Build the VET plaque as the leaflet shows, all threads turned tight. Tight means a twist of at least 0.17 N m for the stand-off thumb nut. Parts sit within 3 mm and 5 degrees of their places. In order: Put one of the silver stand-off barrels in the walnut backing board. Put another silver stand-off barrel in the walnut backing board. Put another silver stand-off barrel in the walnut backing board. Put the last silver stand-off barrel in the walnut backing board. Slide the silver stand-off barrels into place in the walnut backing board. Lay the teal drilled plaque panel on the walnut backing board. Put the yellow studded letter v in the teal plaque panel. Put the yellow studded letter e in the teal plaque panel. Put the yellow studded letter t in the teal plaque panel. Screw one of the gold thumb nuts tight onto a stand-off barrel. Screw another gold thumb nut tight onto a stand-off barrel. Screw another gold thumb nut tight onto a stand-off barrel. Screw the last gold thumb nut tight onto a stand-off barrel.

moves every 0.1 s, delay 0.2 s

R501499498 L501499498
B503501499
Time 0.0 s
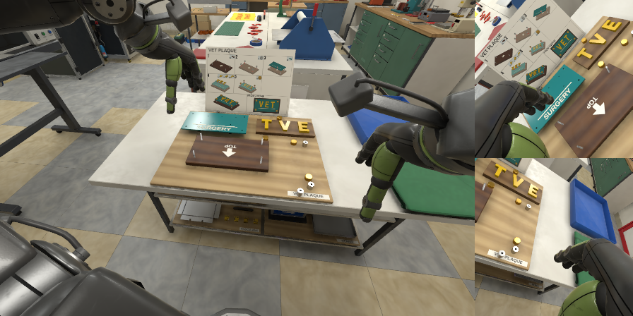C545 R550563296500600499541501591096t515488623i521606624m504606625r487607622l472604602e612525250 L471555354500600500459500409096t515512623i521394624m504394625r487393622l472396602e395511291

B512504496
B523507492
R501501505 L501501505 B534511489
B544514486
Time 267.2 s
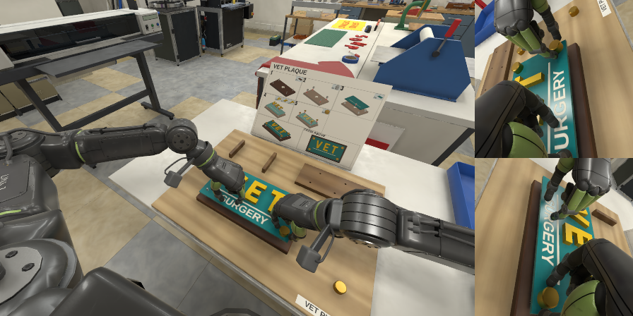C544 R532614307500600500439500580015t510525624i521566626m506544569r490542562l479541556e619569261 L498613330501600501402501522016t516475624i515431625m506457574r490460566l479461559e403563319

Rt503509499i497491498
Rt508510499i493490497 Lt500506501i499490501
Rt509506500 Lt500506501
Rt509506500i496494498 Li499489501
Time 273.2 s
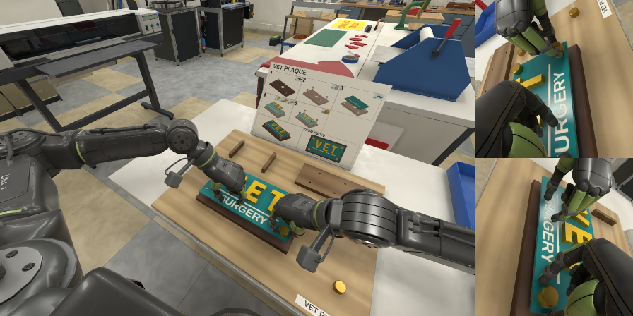C544 R532614307500600500439500580008t500530625i530561626m506544569r490542562l479541556e618569261 L498613330502600501402501522021t515478624i515429625m507457574r490460566l479461559e402563319

Rt509506500 L496514499i501504500
Ri495492498 L496514499t500502501
Rt509506499i495493497
Rt509506499i494493497 Lt500501501i501505500
Rt510506499i494493497
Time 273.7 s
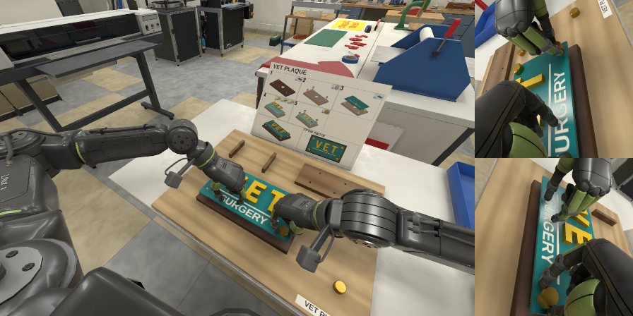C544 R532614307500600500439500580003t502534624i528558626m506544569r490542562l479541556e618569261 L498613330502600501402501522021t515478624i515428626m507457574r490460566l479461559e402563319

Rt511506498i494492497
Rt511507498i494492497
Rt511508497
Rt510510497i497490496 Lt500501500i501506499
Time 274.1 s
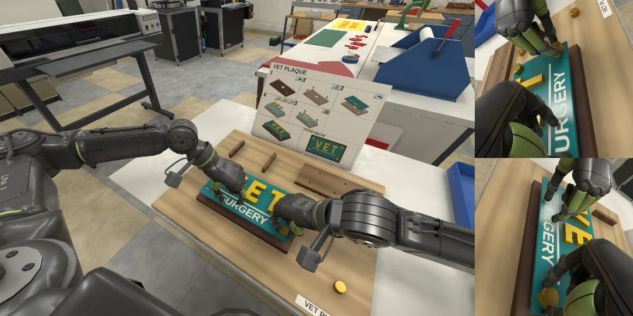C544 R531614307500600500439500579007t506531624i522561626m506544569r490542562l479541556e618569261 L498613330502600501402501522020t515478625i515428626m507457574r490460566l479461559e402563319

Rt505500499i497499499
Rt503498500i499501500
Rt501496500i500503500 Lt499500500
Rt499497500i502502500
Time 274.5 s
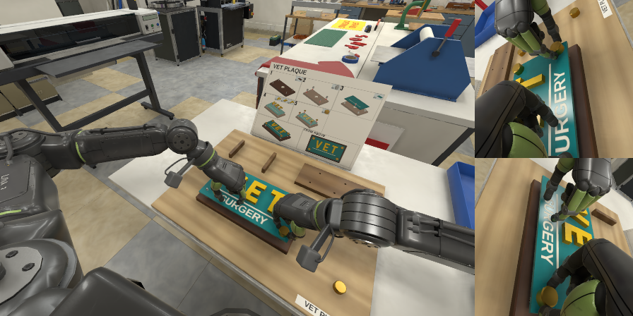C544 R532614307500600500439500580011t514528624i516563626m506544569r490542562l479541556e618569261 L498613330501600501402501522021t515478624i515429626m506457574r490460566l479461559e402563319

Rt493499500i507500500 Lt499499501
Rt488503500i512497500
Rt486507500i512494500
Rt491508500i508493499 Lt500499500i501507499
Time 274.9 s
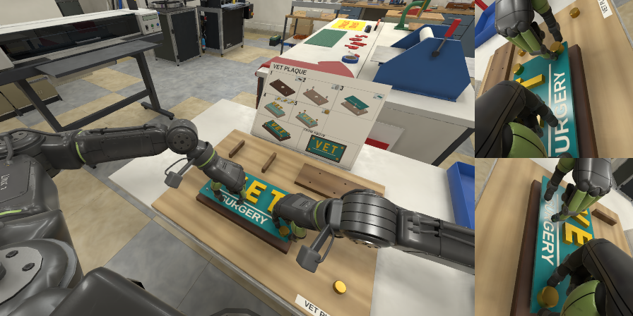C544 R532614307500600500439500580016t512525624i518566626m506544569r490542562l479541556e618569261 L498613330502600501402501522021t515478624i515429625m507457574r490460566l479461559e402563319

Rt499508500i501492499
Rt506510499i496490498
Rt509510499i494490497
Rt509506500i495492498 Lt500498500
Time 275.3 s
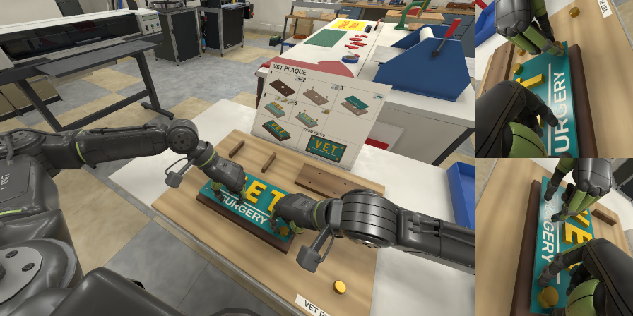C544 R532614307500600500439500580004t499533624i530558625m506544569r490542562l479541556e618569261 L498613330501600501402501522021t515478625i515429626m507457574r490460566l479461559e402563319

Ri495493497 Li501507499
Rt509505499i494493497
Rt510505498i494493497
Rt511506498i494493497 Lt500497500
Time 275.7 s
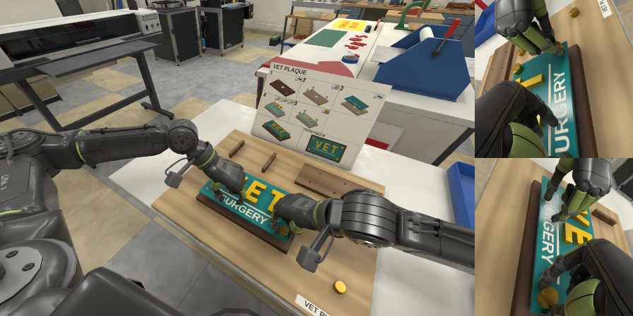C544 R531614307500600500439500579002t503534625i528557626m506544569r490542562l479541556e618569261 L498613330501600501402501522021t515478624i515429625m507457574r490460566l479461559e402563319

Rt510507497i494492496
Rt510508497i495492496 Li501508498
Rt509509497i496491497
hold
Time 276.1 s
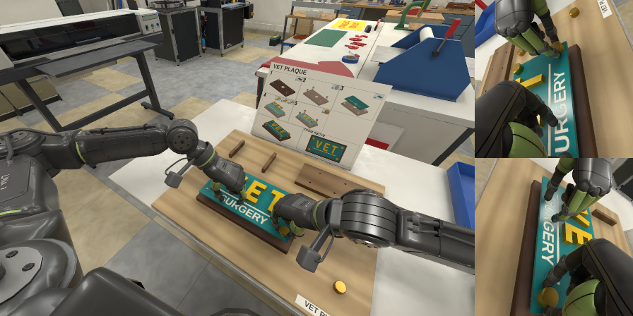C544 R531614307500600500439500579008t509530625i521561626m506544569r490542562l479541556e618569261 L498613330501600501402501522021t515478624i515428625m507457574r490460566l479461559e402563319

Rt502499500i498501500 Li501505500
Rt501496500i499504500 Li500501501
Rt500496500i500504500 Lt500500501i500499501
Rt495498500i504502500 Lt500500501i500497501
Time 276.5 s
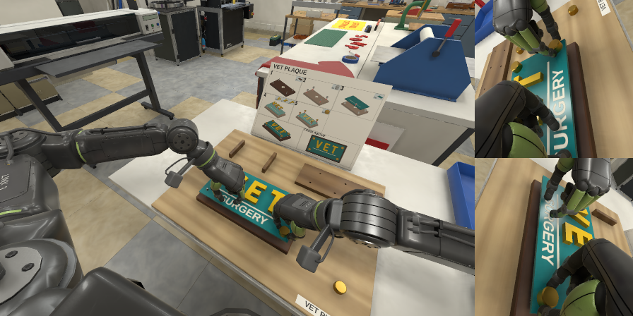C544 R532614307500600500439500580011t514528624i516562626m506544569r490542562l479541556e619569261 L498613330500600501402499522014t515475624i516435624m506457574r490460566l479461559e403563319

Rt490501500i510499500 Li499496501
Rt486506500i513495500 Lt500501501i499494501
Rt488507500i511493500 Li499493501
Rt496508499i504492499 Lt500502501i499492501
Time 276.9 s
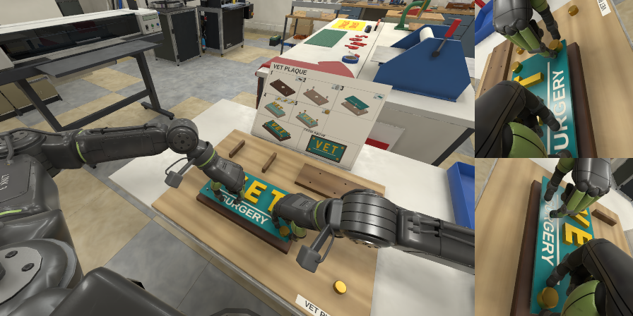C544 R532614307500600500439500580015t510525624i520566626m506544569r490542562l479541556e619569261 L498613330500600501402500522014t515475624i516436624m506457574r490460566l479461559e403563319

Rt504509499i497491498 Lt500503501i499491502
Rt509511499i494490497 Li499491502
Rt509507500i495493498 Lt500504501i499490502
Lt500505501i499489502
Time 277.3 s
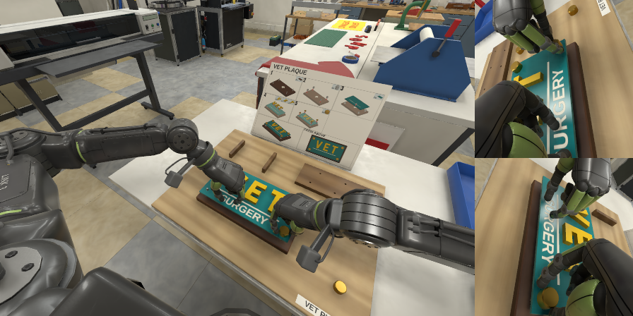C544 R532614307500600500439500580002t500533624i529557625m506544569r490542562l479541556e619569261 L498613330500600501402500522014t515474624i516434624m506457574r490460566l479461559e403563319

Rt509506499i495494498 Li498488502
Rt510506498i495494497 Lt500506502i498487502
Rt510506498i494494497 Li498486502
Rt510507498i494493497 Li498485502
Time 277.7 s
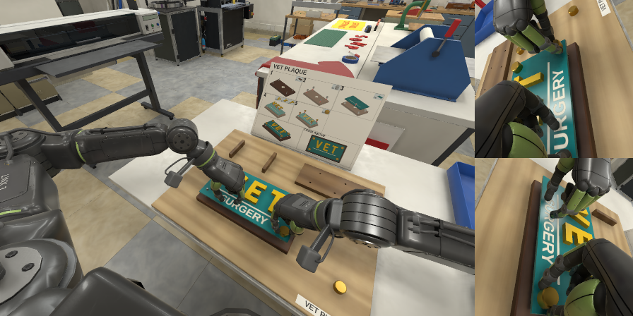C544 R532614307500600500439500579003t503533625i527557626m506544569r490542562l479541556e619569261 L498613330500600501402500522015t515475624i516434624m506457574r490460566l479461559e403563319

Rt510508498i494493497 Lt500507501
Rt510509497i495492497 Li498487501
Rt509510497 L498513499t500508501i499487501
Rt504500500i498501500
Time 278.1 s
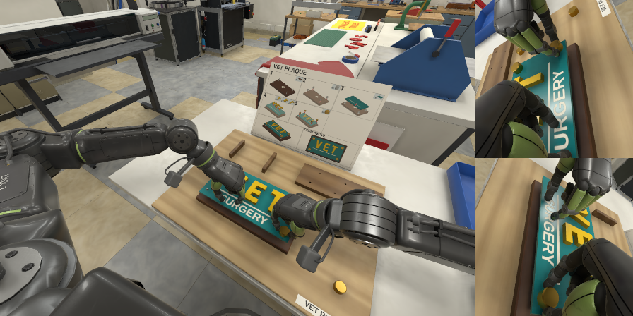C544 R532614307500600500439500579009t509529624i520561626m506544569r490542562l479541556e619569261 L498613330501600501402500522017t515475625i515431625m506457574r490460566l479461559e403563319

Rt502497500i499503500 L499513499t500509501
Rt500496500i499505500
Rt497497499i502503499 Lt500509501
Rt492500500i508500500 Lt500509501
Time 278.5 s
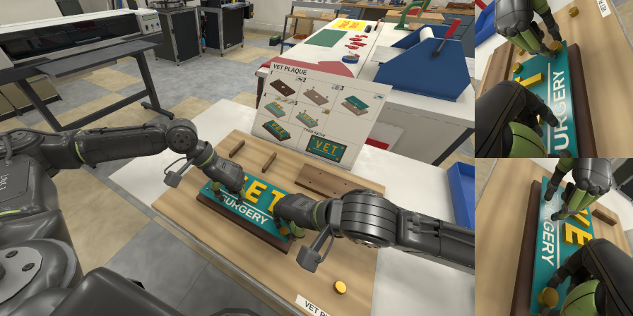C544 R532614307500600500439500579012t514527625i516564626m506544569r490542562l479541556e619569261 L498613330501600501402501522018t515475625i515428625m506457574r490460566l479461559e402563319

Rt487504500i512496500
Rt487507500i512493500 Lt500509501
Rt493508500i507493500 Li499491501
Rt501509500i500492499 Lt500510501
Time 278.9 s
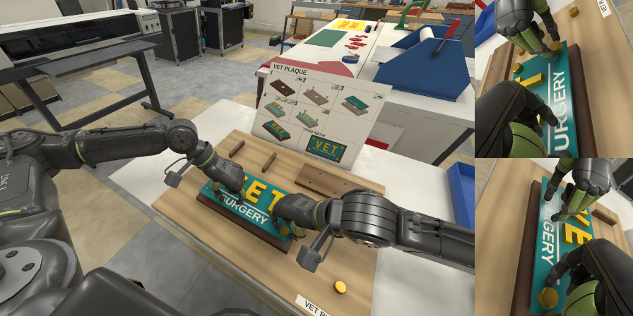C544 R532614307500600500439500580014t507525624i523565626m506544569r490542562l479541556e619569261 L498613330501600501402501522019t515476624i515428625m506457574r490460566l479461559e403563319

Rt507510499i495490498
Rt508510499i494490497 Li499492501
Rt508506500i495493498
Rt509506499
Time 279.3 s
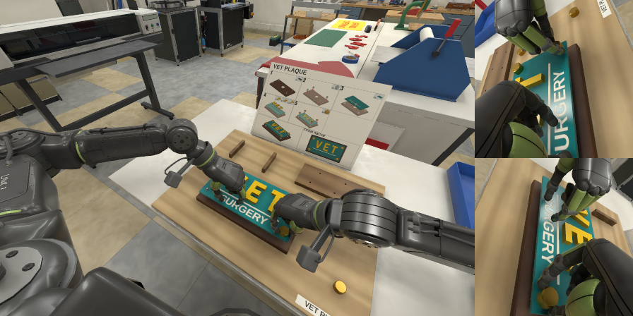C544 R532614307500600500439500580002t501534624i529557625m506544569r490542562l479541556e618569261 L498613330501600501402501522019t515476624i515428625m506457574r490460566l479461559e403563319

Rt509506499i495494497 Lt500510501
Rt510506498i494494497 Li499492501
Rt511507498i494493497
Rt511507498i495493497
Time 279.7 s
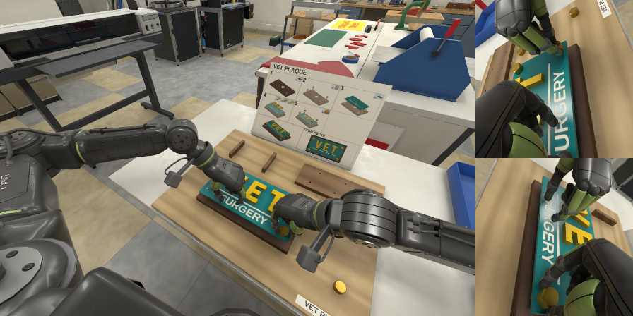C544 R532614307500600500439500579004t503533625i526558626m506544569r490542562l479541556e618569261 L498613330501600501402501522019t515477624i515428625m506457574r490460566l479461559e403563319

Rt510509497i495492496
Rt509510497i496491497 Li499493501
hold
Rt502498500i498501500
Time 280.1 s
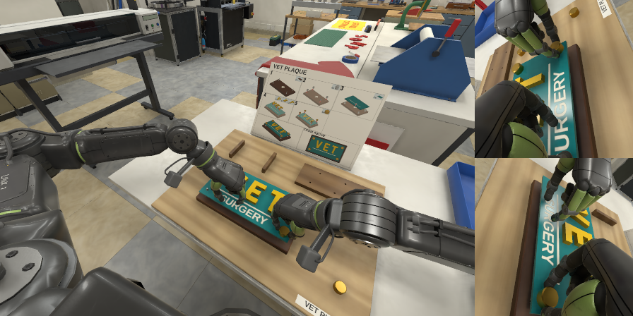C544 R532614307500600500439500579009t510529625i519562626m506544569r490542562l479541556e618569261 L498613330501600501402501522020t515477624i515428625m506457574r490460566l479461559e402563319

Rt501495500i499504500 L497513499
Rt500496499i501504499 Lt499510501
Rt495498500i506502500
Rt489503500i511498500
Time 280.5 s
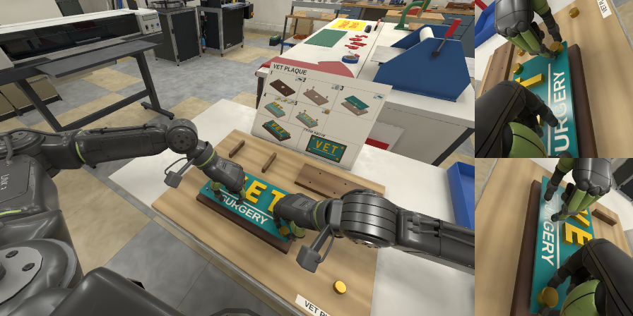C544 R532614307500600500439500579013t514527625i515564626m506544569r490542562l479541556e618569261 L498613330501600501402501522020t515477624i515429625m506457574r490460566l479461559e402563319

Rt486506500i513494500 Li500493501
Rt490508500i510492500 Lt500509501
Rt497508499i502492499
Rt504510499i496491498
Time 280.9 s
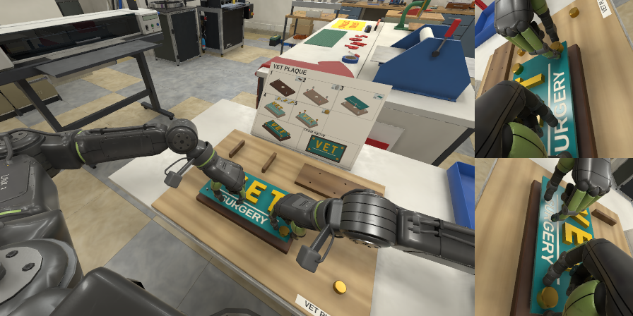C544 R532614307500600500439500580012t504527624i526564626m506544569r490542562l479541556e618569261 L498613330501600501402501522020t515477624i515429625m506457574r490460566l479461559e402563319

Rt508510499i494490497 Li499494501
Rt509506500i495492498 Lt499509501
Ri495493498
Rt509505499
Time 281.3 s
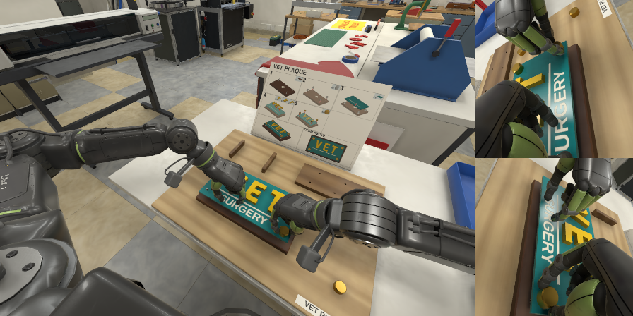C544 R532614307500600500439500580001t501535624i528557625m506544569r490542562l479541556e618569261 L498613330501600501402501522020t515477624i515429625m506457574r490460566l479461559e402563319

Rt510506499i495493497 Li500494501
Rt510506498i494493496
Rt511507498i494493497
Rt511508498i494492497
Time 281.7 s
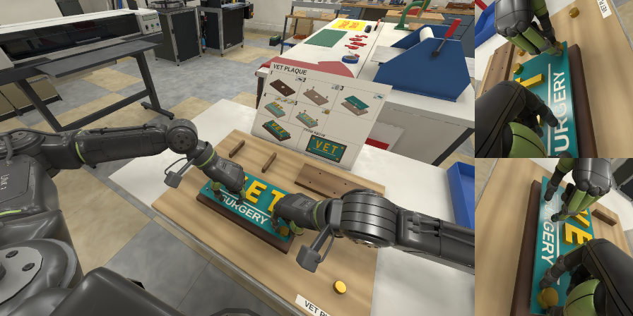C544 R532614307500600500439500579005t504532624i526559626m506544569r490542562l479541556e618569261 L498613330501600501402501522020t515477624i515429625m506457574r490460566l479461559e402563319

Rt510509497i495491497
Rt509510497
Rt504500499i498500499 Li499495501
R500500500t502497500i499503500 Lt499508501
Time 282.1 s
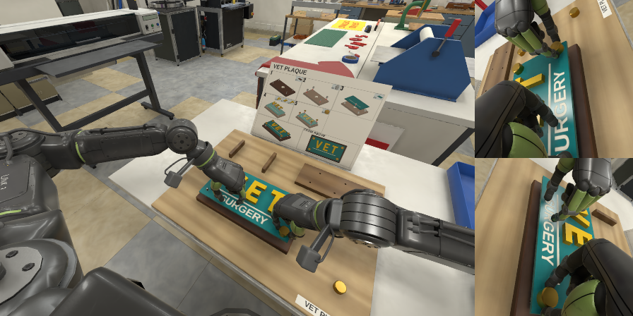C544 R532614307500600500439500579010t511529625i518562626m506544569r490542562l479541556e618569261 L498613330501600501402501522020t515477624i515429625m506457574r490460566l479461559e402563319

Rt501496500i500504500 Li500495501
Rt497498500i503502500 Li500495501
Rt491501500i509499500
Rt487505500i513495500
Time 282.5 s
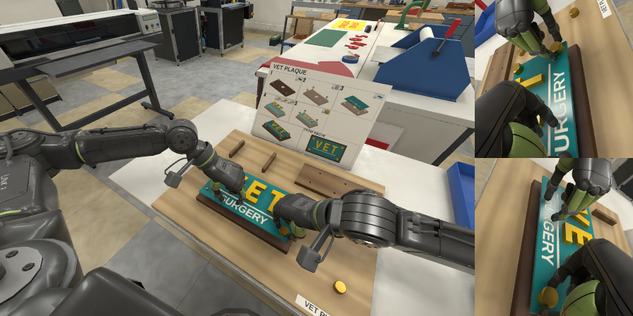C544 R532614307500600500439500580014t514526624i515565626m506544569r490542562l479541556e618569261 L498613330501600501402501522020t515477624i515429626m506457574r490460566l479461559e402563319

Rt487507500i512493500
Rt494508500i505493499
Rt502509499i498491498
Rt508510499i494490497
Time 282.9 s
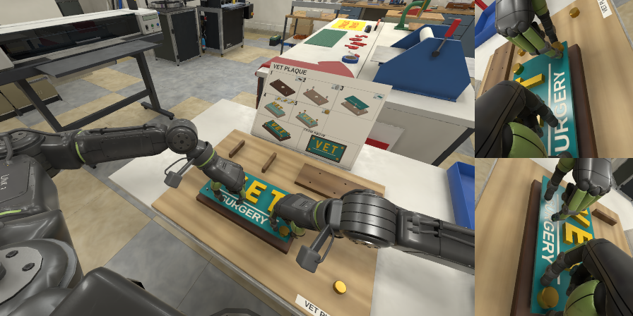C544 R532614307500600500439500580010t501529624i529562626m506544569r490542562l479541556e618569261 L498613330501600501402501522020t515477624i515429626m506457574r490460566l479461559e402563319

Rt510507500 Lt499507501
Rt509506500
Rt509506499i496493497
Rt509506498i495493497
Rt510506498i494493497
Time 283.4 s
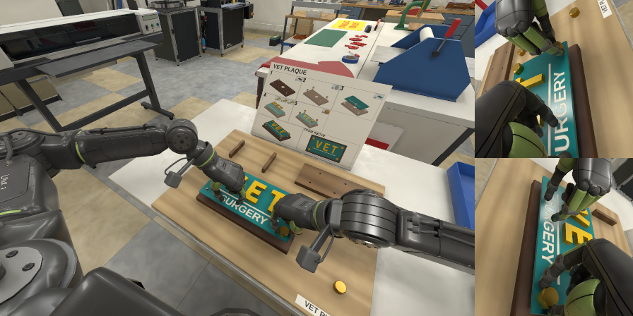C544 R532614307500600500439500580003t502534625i527558625m506544569r490542562l479541556e618569261 L498613330502600501402501522020t515477624i515429626m506457574r490460566l479461559e402563319

Rt511506498i493493497 Li500496501
Rt512507498i494492497
Ri495491497
Rt510510498i497490497 Li500496500
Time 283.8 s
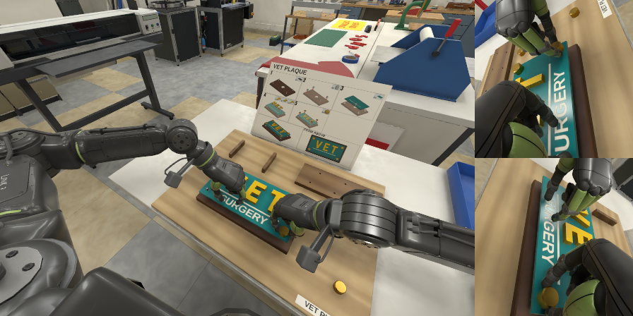C544 R531614307500600500439500579007t506531624i523561626m506544569r490542562l479541556e618569261 L498613330502600501402501522020t515477624i515429626m506457574r490460566l479461559e402563319

Rt505500500i497500500
Rt502498499i498502499
Rt501496499i499504499 Lt499507501
Rt499497499i502503499
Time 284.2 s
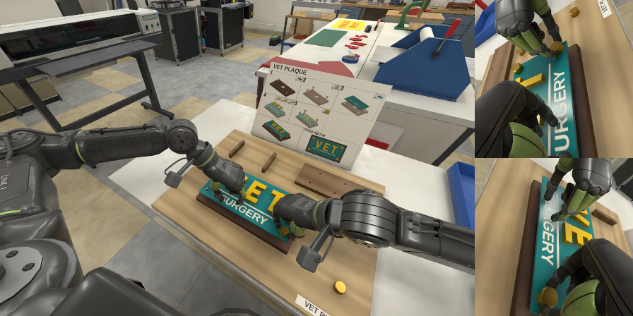C544 R532614307500600500439500579011t514528625i516563626m506544569r490542562l479541556e618569261 L498613330501600501402501522020t515477624i515428625m506457574r490460566l479461559e402563319

Rt493499500i507500500 Li500497501
Rt488503500i512496500
Rt486507500i512493500 Li500498501
Rt491508500i508493500 Lt499506501
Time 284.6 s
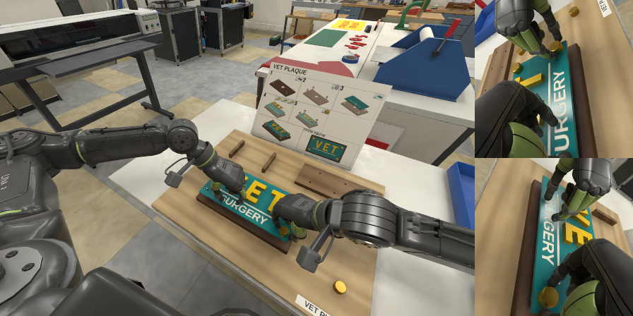C544 R532614307500600500439500580016t512525624i518567625m506544569r490542562l479541556e618569261 L498613330501600501402501522020t515477624i515428625m506457574r490460566l479461559e403563319

Rt499509500i501492499
Rt506510499i496490498
Rt509510499i494490497
Rt509506500i495493498
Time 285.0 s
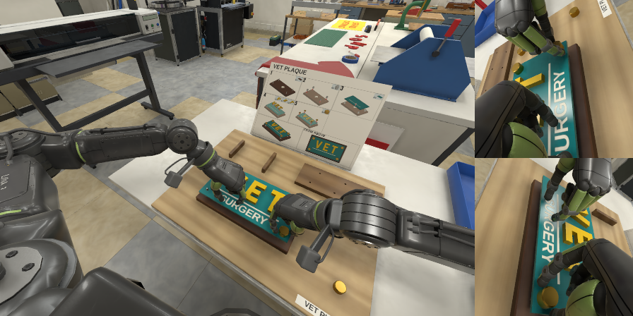C544 R532614307500600500439500580004t499533624i530558625m506544569r490542562l479541556e618569261 L498613330501600501402501522020t515477624i515429625m506457574r490460566l479461559e402563319

Rt509505500
Rt510505499i495494497
Rt510505499i494494497 Li500498501
Rt511506498i494493497
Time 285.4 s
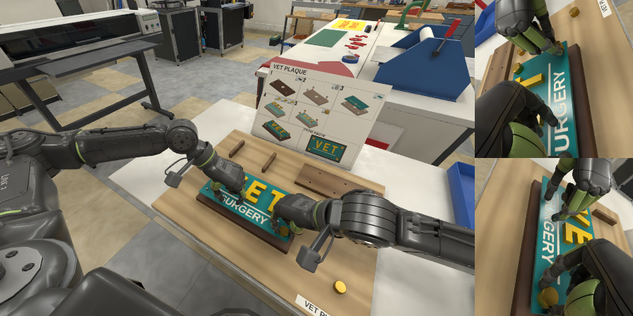C544 R532614307500600500439500579002t502534624i527557626m506544569r490542562l479541556e618569261 L498613330501600501402501522020t515477624i515429625m506457574r490460566l479461559e402563319

Rt511507498i494493497
Rt510508497i495492497 Lt499505501
Rt509509497i495491497
Li500498501
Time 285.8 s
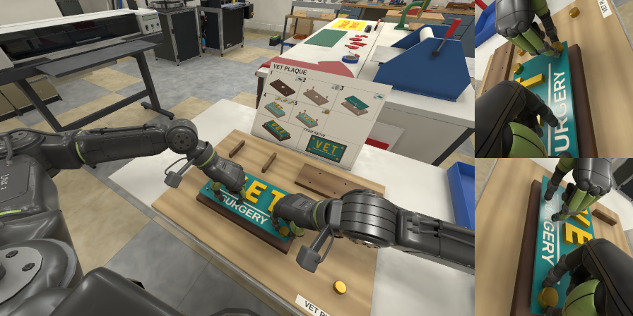C544 R532614307500600500439500579008t508530624i522561626m506544569r490542562l479541556e618570261 L498613330501600501402501522020t515477624i515429625m506457574r490460566l479461559e402563319

Rt503499500i498501500
Rt501496500i499504500
Ri500505500
Rt496498500i505502500
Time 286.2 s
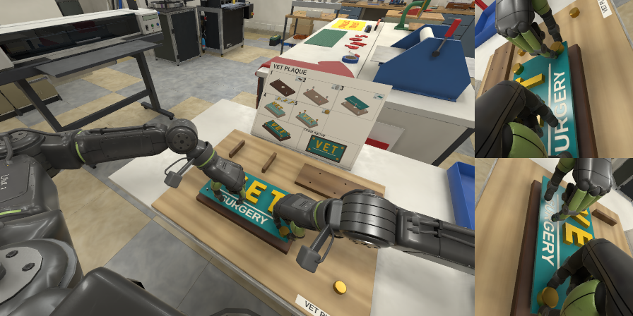C544 R531614307499600500439500579011t514528624i516562626m506544569r490542562l479541556e618570261 L498613330502600501402501522020t515477624i515429626m506457574r490460566l479461559e402563319

Rt490502500i510499500 Li500498501
Rt486506500i513494500
Rt488507500i511493500
Rt496508499i504492499
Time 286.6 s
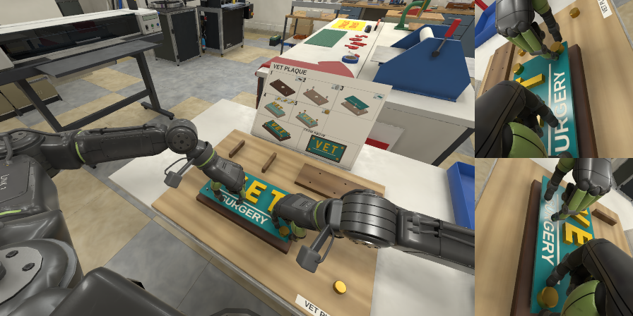C544 R532614307500600500439500580015t510525624i521566626m506544569r490542562l479541556e618569261 L498613330502600501402501522020t515477624i515429626m506457574r490460566l479461559e402563319

Rt503509499i497491498 Lt499504500i500498500
Rt508510499i494490497
Rt509506500
Ri495493498 Lt499504501
